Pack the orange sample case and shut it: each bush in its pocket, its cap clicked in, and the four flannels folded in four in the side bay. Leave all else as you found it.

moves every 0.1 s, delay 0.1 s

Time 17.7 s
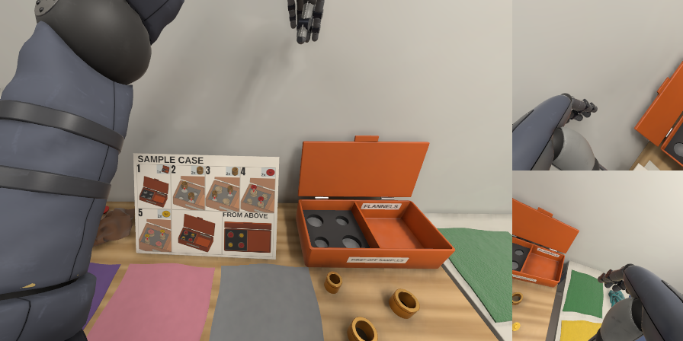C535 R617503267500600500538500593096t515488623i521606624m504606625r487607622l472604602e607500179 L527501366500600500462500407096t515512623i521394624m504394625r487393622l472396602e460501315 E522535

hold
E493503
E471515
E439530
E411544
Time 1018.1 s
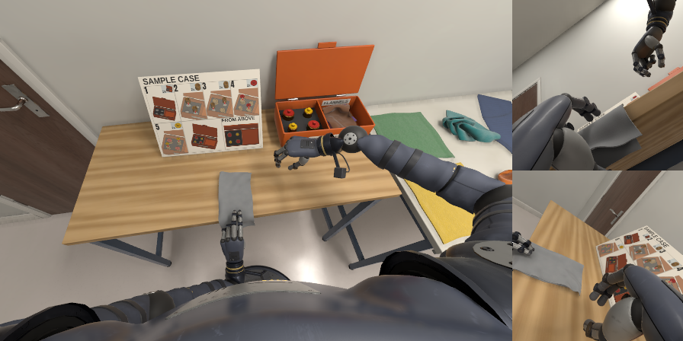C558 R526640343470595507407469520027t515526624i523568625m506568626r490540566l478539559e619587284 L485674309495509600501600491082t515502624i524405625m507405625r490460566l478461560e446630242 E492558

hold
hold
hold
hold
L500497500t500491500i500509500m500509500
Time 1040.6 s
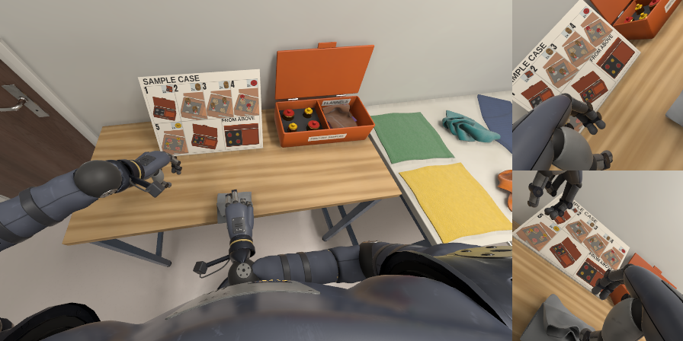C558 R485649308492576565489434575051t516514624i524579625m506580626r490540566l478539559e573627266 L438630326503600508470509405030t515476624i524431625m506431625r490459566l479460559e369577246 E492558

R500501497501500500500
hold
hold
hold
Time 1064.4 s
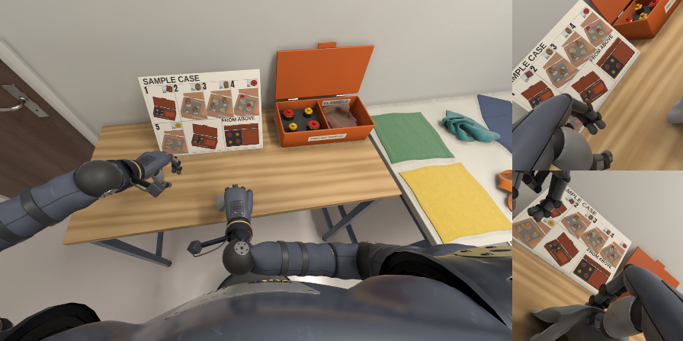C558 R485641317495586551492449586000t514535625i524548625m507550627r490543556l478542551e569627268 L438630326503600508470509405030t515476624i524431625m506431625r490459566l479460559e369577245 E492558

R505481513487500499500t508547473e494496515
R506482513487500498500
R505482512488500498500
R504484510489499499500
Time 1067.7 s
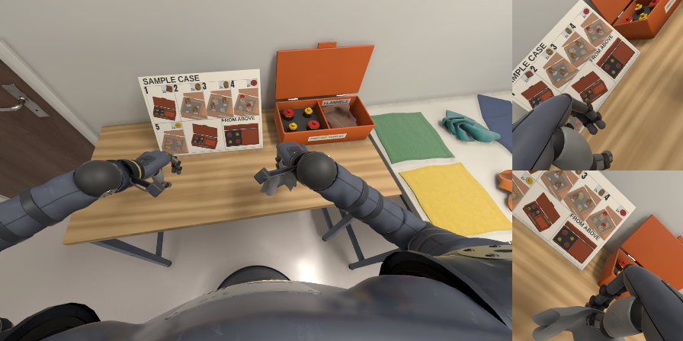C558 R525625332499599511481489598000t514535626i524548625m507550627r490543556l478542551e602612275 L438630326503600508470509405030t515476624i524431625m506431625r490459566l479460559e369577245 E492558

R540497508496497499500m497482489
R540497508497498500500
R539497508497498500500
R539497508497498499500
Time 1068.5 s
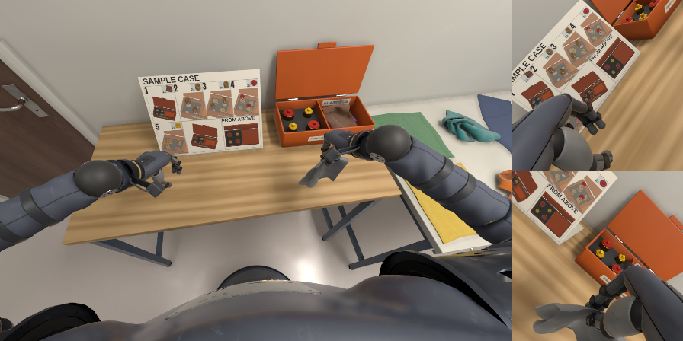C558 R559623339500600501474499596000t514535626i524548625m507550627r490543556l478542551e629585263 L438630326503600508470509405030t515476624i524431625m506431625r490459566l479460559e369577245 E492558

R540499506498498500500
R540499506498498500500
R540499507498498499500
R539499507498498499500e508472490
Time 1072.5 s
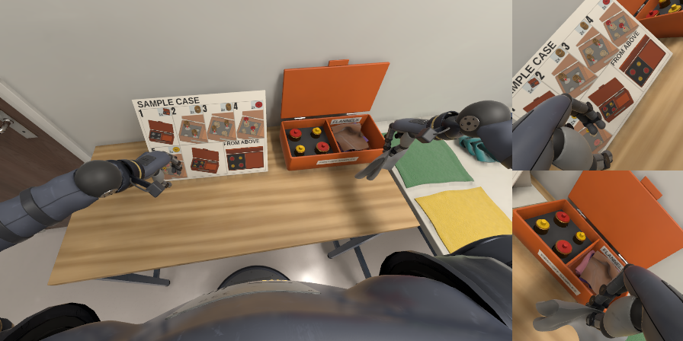C558 R604622346503600494466507594000t514535626i524548625m507550627r490543556l478542551e637567251 L438630326503600508470509405030t515476624i524431625m506431625r490459566l479460559e369577246 E492558

hold
hold
hold
hold
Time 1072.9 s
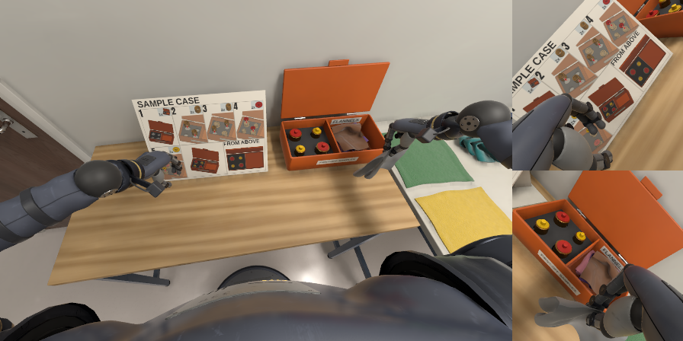C558 R604622346503600493466507594000t514535626i524548625m507550627r490543556l478542551e637567251 L438630326503600508470509405030t515476624i524431625m506431625r490459566l479460559e369577245 E492558

hold
hold
hold
hold
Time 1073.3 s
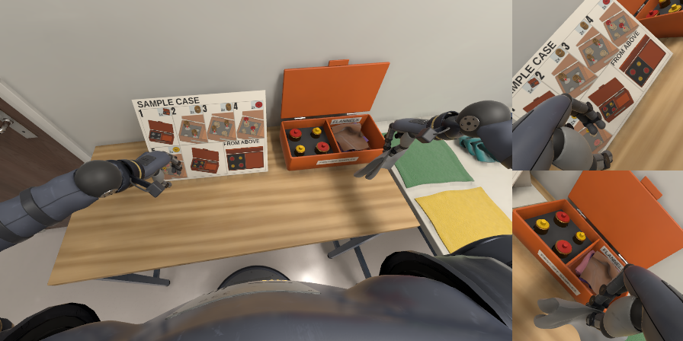C558 R604622346503600493466507594000t514535626i524548625m507550627r490543556l478542551e637567251 L438630326503600508470509405030t515476624i524431625m506431625r490459566l479460559e369577245 E492558

hold
hold
hold
hold
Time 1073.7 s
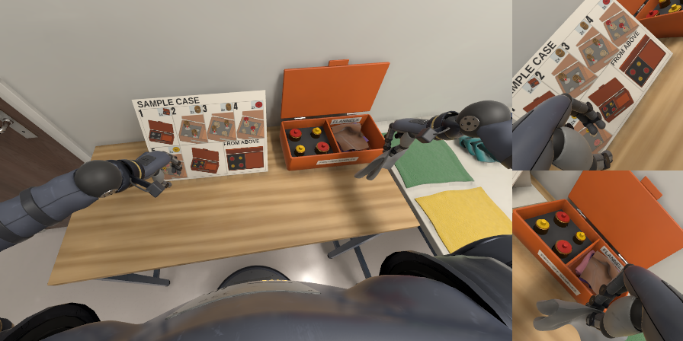C558 R604622346503600493466507594000t514535626i524548625m507550627r490543556l478542551e637567251 L438630326503600508470509405030t515476624i524431625m506431625r490459566l479460559e369577245 E492558

hold
hold
hold
Re498509499
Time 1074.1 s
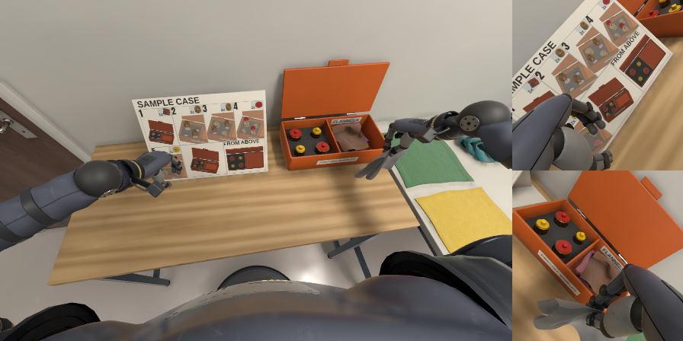C558 R604622346503600493466507594000t514535626i524548625m507550627r490543556l478542551e637567251 L438630326503600508470509405030t515476624i524431625m506431625r490459566l479460559e369577245 E492558

Re496516498
Re495518499
R499502505498502499500e496510508
R498505512496504499500e500495518
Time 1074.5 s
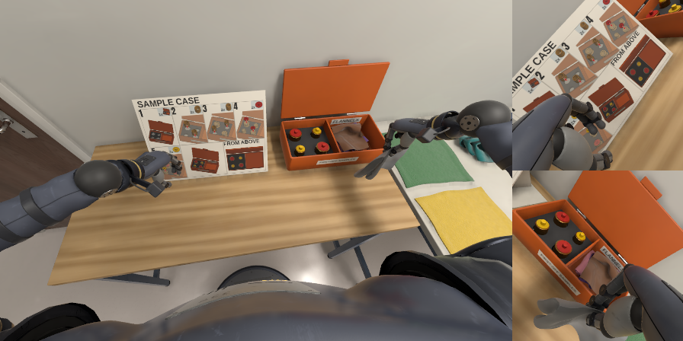C558 R604622346503600492467508594000t514535626i524548625m507550627r490543556l478542551e635574252 L438630326503600508470509405030t515476624i524431625m506431625r490459566l479460559e369577246 E492558

R498506518494506498500e501485528
R499507519493508498500e496498530
R499506521493508498500
R498507521494507499500
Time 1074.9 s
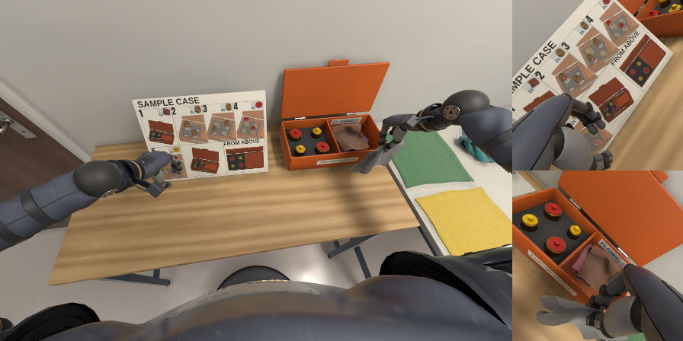C558 R604625354504598482477518595000t514535626i524548625m507550627r490543556l478542551e634573264 L438630326503600508470509405030t515476624i524431625m506431625r490459566l479460559e369577245 E492558

R497505521494505499500
R497504520494504498500
R496504521495504498500
R496504521495504499500
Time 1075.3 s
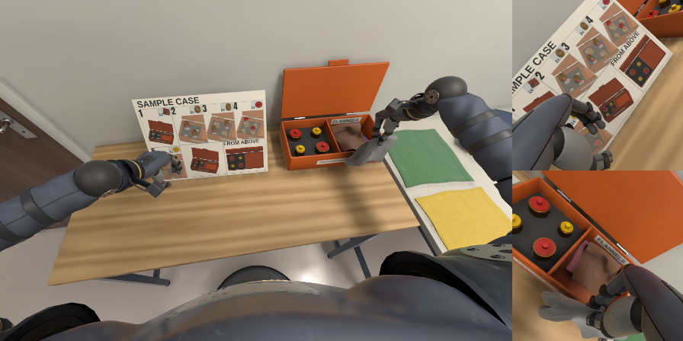C558 R602627362504596473484527595000t513535626i524548625m507550627r490543556l478542551e626582276 L438630326503600508470509405030t515476624i524431625m506431625r490459566l479460559e369577245 E492558

R497504521495503499500
R498504521495503499500
R497505520495502499500
R497506520496501499500
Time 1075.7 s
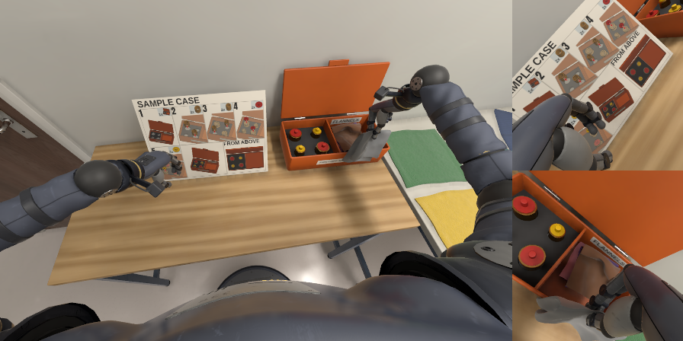C558 R601629371504594465488535593000t513535626i524548625m507550627r490543556l478542551e618585288 L438630326503600508470509405030t515476624i524431625m506431625r490459566l479460559e369577245 E492558

R497507520497501499500
R497507519497500499500
R497508518
R497509518
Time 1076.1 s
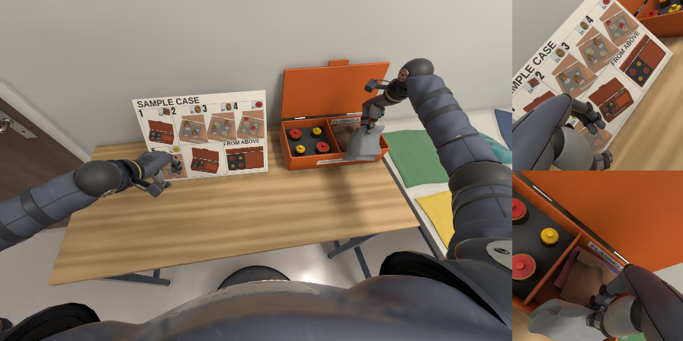C558 R600632379505592461489539591000t513535626i524548625m507550627r490543556l478542551e610585297 L438630326503600508470509405030t515476624i524431625m506431625r490459566l479460559e369577245 E492558

R497510518501500500500
R498511517503500500500
R498511515504500500500
R498509512504500500500
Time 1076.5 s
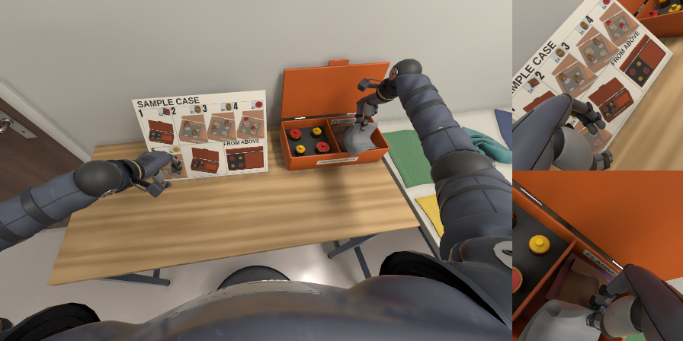C558 R599637386504593463488537592000t513535626i524548625m507550627r490543556l478542551e604586303 L438630326503600508470509405030t515476624i524431625m506431625r490459566l479460559e369577245 E492558

R499506508
hold
R500500501501500500500
R500499500
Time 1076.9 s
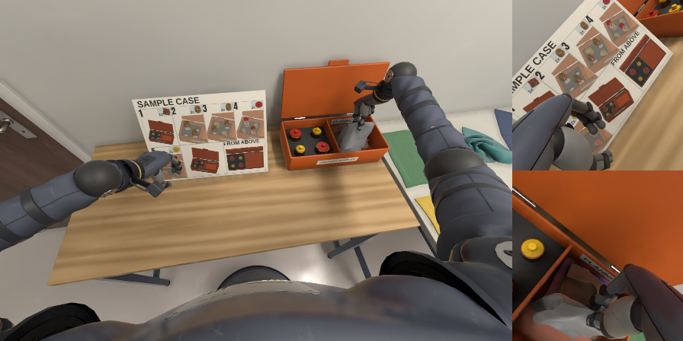C558 R599639389504594466488535593000t513535626i524548625m507550627r490543556l478542551e603586304 L438630326503600508470509405030t515476624i524431625m506431625r490459566l479460559e369577245 E492558

hold
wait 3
R500500500
R500503503501501500500
R499506507502501500500
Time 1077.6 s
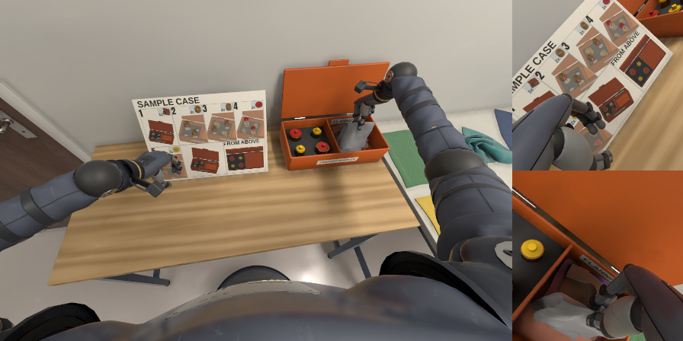C558 R599639389504594466489534593000t513535626i524548625m507550627r490543556l478542551e602586304 L438630326503600508470509405030t515476624i524431625m506431625r490459566l479460559e369577245 E492558

R498509509503501500500
R498509509504501500500
R499510508503501500500
R499510508503500500500
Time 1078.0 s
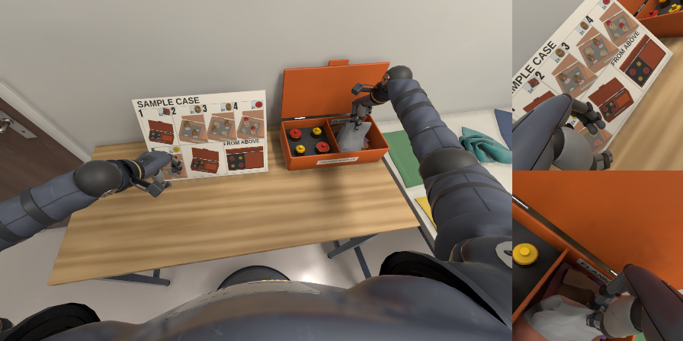C558 R598642392503595470490530595000t513535626i524548625m507550627r490543556l478542551e600587305 L438630326503600508470509405030t515476624i524431625m506431625r490459566l479460559e369577245 E492558

R499510508503500500500
R499511508503500500500
R499511507503500501500
R499510505503500501500
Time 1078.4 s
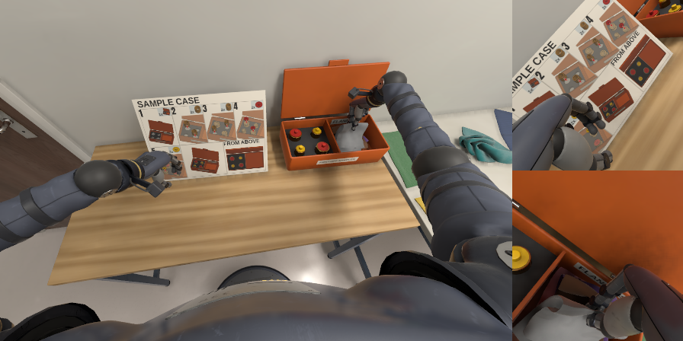C558 R598647396503596474490526596000t513535626i524548625m507550627r490543556l478542551e597587307 L438630326503600508470509405030t515476624i524431625m506431625r490459566l479460559e369577245 E492558

R500506502
hold
hold
hold
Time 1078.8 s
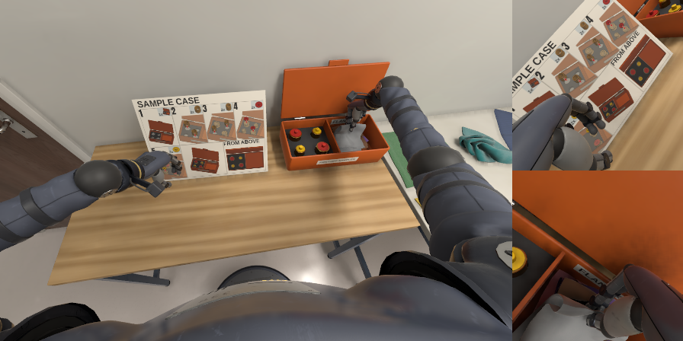C558 R598649397502597476490524596000t513535626i524548625m507550627r490543556l478542551e596588307 L438630326503600508470509405030t515476624i524431625m506431625r490459566l479460559e369577245 E492558

R500499501502500500500t506537483i495485493
R500499501504500500500t504527489i497492496m498490493r500499502l500499501
R500499501505500500500t503508496i500506500m499504497r500499503l501498505
R500498501505500501500t502497499i501514501m499513499r500499506
R499499501505500501500t502494499i500514500m500513499r500499505l500499504
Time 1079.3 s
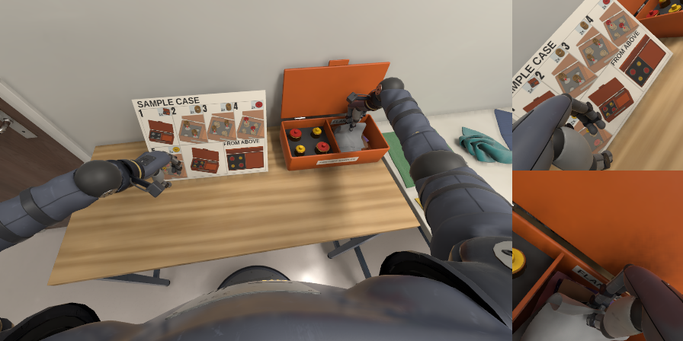C558 R598649398502598481490519598001t513536625i524552625m506552625r490542558l478540554e598590304 L438630326503600508470509405030t515476624i524431625m506431625r490459566l479460559e369577246 E492558

R499499503505500501500t501492500i500513499m500514500
R499501504504500501500t500496500i500505500m500513501r500500502l500500502
R499501505504500501500i500501500m500513502r500500502
R499501505504500500500m501514503r500500502
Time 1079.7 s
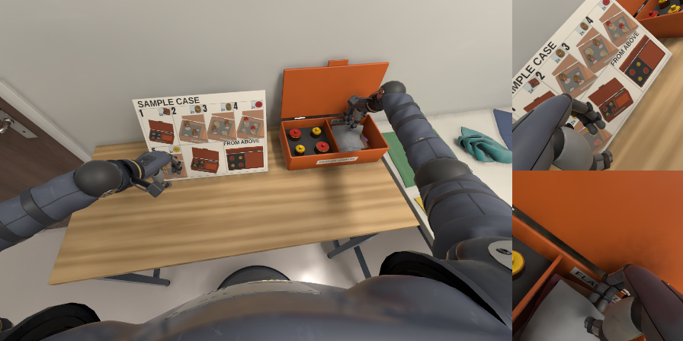C558 R597648399501599488490512599017t515530624i524565625m506557622r490541563l478540557e601592302 L438630327503600508470509405030t515476624i524431625m506431625r490459566l479460559e369577246 E492558

R499501505504500500500i500498500m501515504r500500502l500500502
R499501505504500501500i500499500m501516505r500500502
R499501505504500501500m501516505
Rm501517505r500499501l501499501
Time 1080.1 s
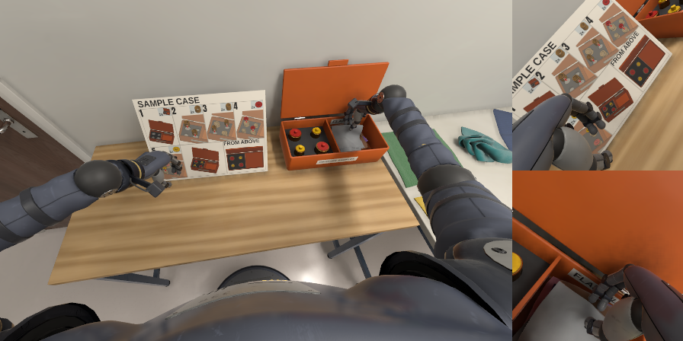C558 R597648399501600495490505599017t515530624i524563625m506559623r490541565l478540559e602594299 L438630327503600508470509405030t515476624i524431625m506431625r490459566l479460559e369577246 E492558

hold
Rm501517504
Rm501517504
Rm501518504
hold
Rm501518504
Rm500518504
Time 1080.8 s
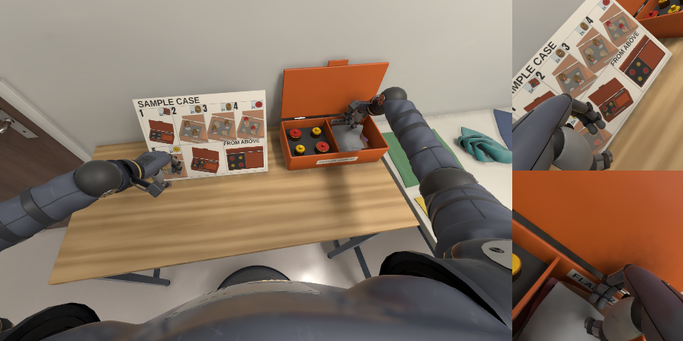C558 R598648399501600497491503599018t515530624i524563625m506562625r490540566l479539560e603594298 L438630327503600509470509405030t515476624i524431625m506431625r490459566l479460559e369577247 E492558

R498501506t500496500i500504500m500523503
R498496504500499501500t500494500i500506500m500524501
R498490503501499501500t500495500m500525501
R499486501502500500500
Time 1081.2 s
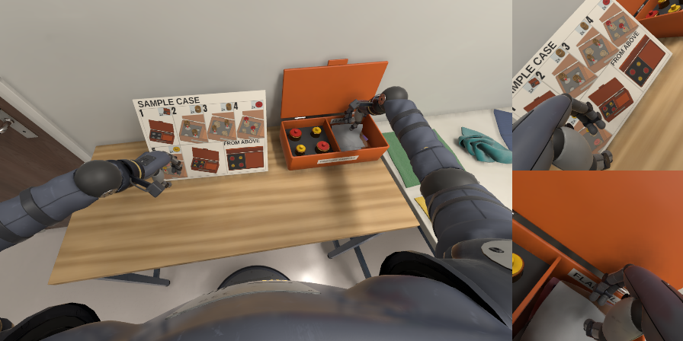C558 R597646399500600497490503599030t515525624i524568625m506572626r490540566l479539560e604594297 L438630326503600508470509405030t515476624i524431625m506431625r490459566l479460559e369577246 E492558

R499483499503500500500
R499482495503500501500m500506500
R498479493504499501500m500495500
R497476490505500501500m500485499
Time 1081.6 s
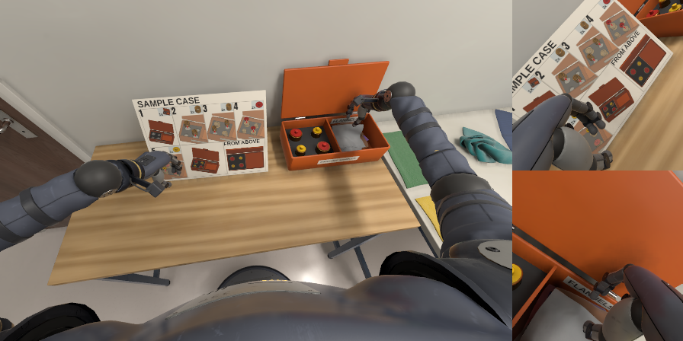C558 R597638397500600503490497599039t515524624i524569625m506587627r490540566l479539560e609593292 L438630326503600508470509405030t515476624i524431625m506431625r490459566l479460559e369577245 E492558

R496473488507500501500m500484499e519495482
R496473488507500501500m500488498
R495475490507500501500m500494499
R496480492506500501500
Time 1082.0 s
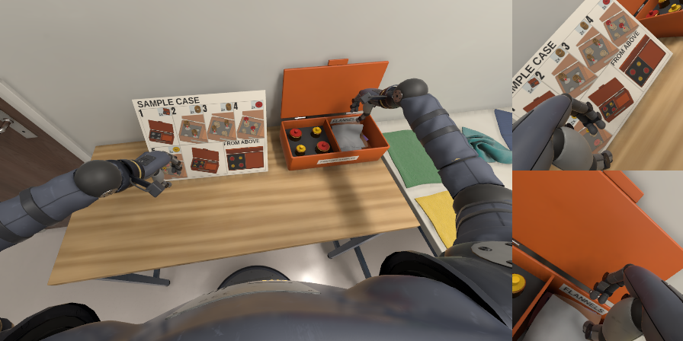C558 R595627393499599514490486599031t515524624i524569625m506570625r490540566l479539560e616591285 L438630326503600508470509405030t515476624i524431625m506431625r490459566l479460559e369577246 E492558

R497486494504499500500
R498492497
hold
hold
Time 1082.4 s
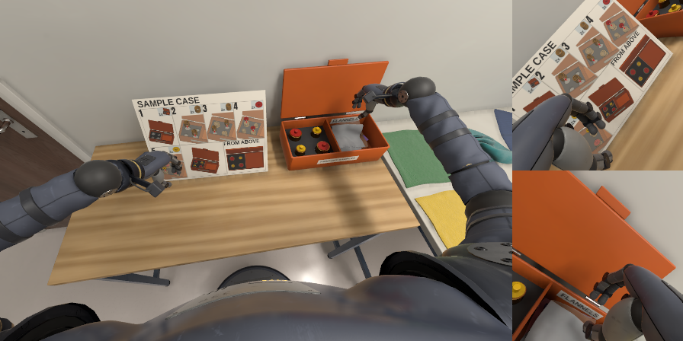C558 R594623391499599517489483598030t515524624i524569625m506569625r490540566l479539560e618591283 L438630326503600508470509405030t515476624i524431625m506431625r490459566l479460559e369577245 E492558

hold
hold
R497494501503500501500t500504500i500496500m500496500
R493486503505500501500i500495500m500495500
R489479505508499501500t500504500
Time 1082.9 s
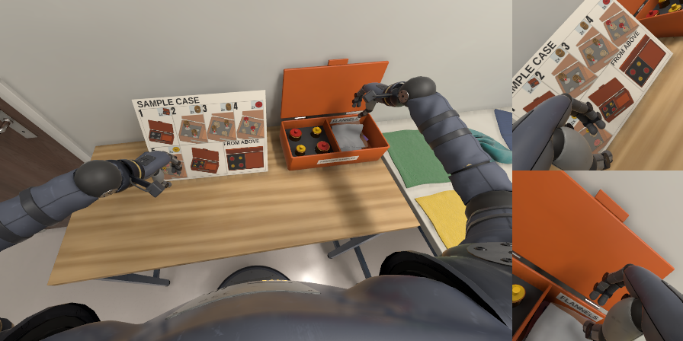C558 R593620392498598521490479597025t515527624i524566625m506566625r490540566l479539560e618591282 L438630326503600508470509405030t515476624i524431625m506431625r490459566l479460559e369577245 E492558

R486473506510499501500t501507498i499497499m500497499l500500499
R483468507513499502500t500501500i500499500m500499500l500501500
R481464509514499502500t501508498i499496499m500496499r500500499l500501499
R481466512514499502500t501515496i499492498m500492497r500500497l500500497
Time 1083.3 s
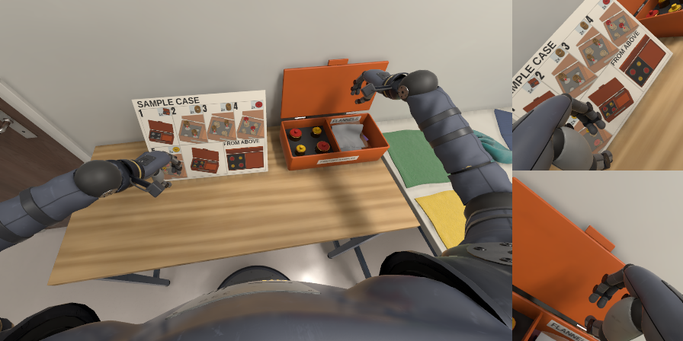C558 R586607396495593537489462592017t515531624i523563625m506563625r490540566l479539559e617592282 L438630326503600508470509405030t515476624i524431625m506431625r490459566l479460559e369577245 E492558

R482469515513499501500t500498501i500501501m500501501r500500501l500499500
R483474518512499501500t499493502i501504501m500504501r500500501l500500501
R485478521511499502500l500500502
R486482522511500502500
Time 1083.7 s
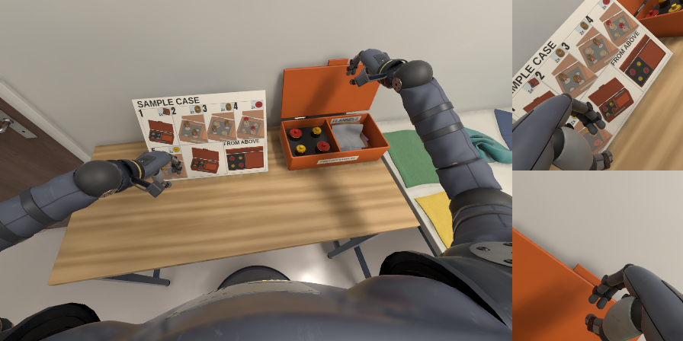C558 R579595404493584553488446584018t515531624i524564625m506564625r490540566l479539559e612594287 L438630326503600508470509405030t515476624i524431625m506431625r490459566l479460559e369577245 E492558

R487484521510500501500
R489487517508500501500
R492490513506500501500
R496494507
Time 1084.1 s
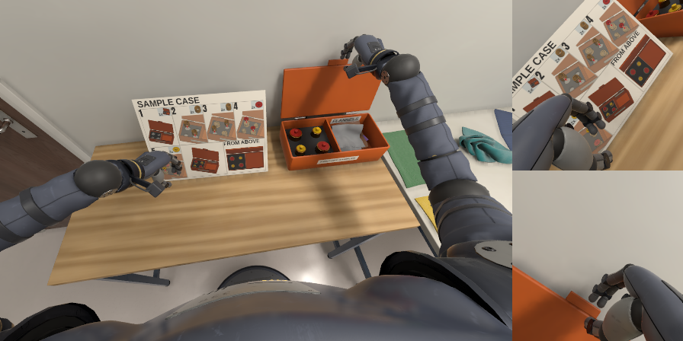C558 R574589412491578563489437577020t515529624i524564625m506565625r490540566l478539560e606596293 L438630326503600508470509405030t515476624i524431625m506431625r490459566l479460559e369577245 E492558

R499498502502500500500
hold
R501500499
hold
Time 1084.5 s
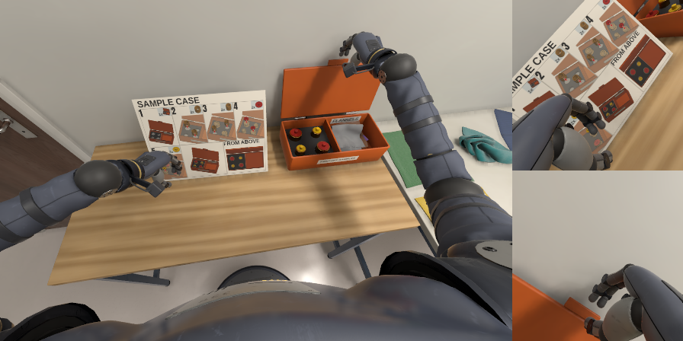C558 R574588412491576564489435576020t515529624i524564625m506565625r490540566l478539560e605596293 L438630326503600508470509405030t515476624i524431625m506431625r490459566l479460559e369577245 E492558

hold
R499503505
R498506510
R498507512
R499507510
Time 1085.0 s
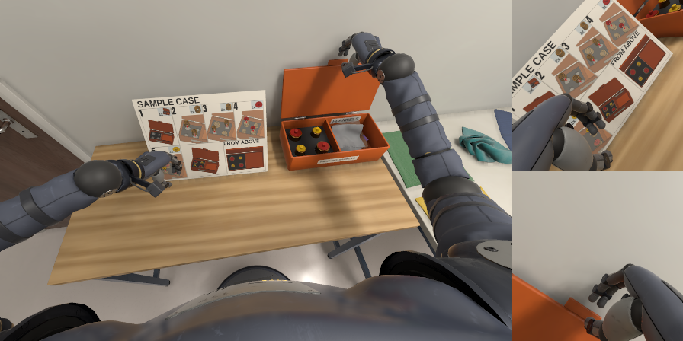C558 R573590415491576564489436576020t515529624i524564625m506565625r490540566l478539560e603596295 L438630326503600508470509405030t515476624i524431625m506431625r490459566l479460559e369577246 E492558

R499507507
R499507503
R500507501
R500507500
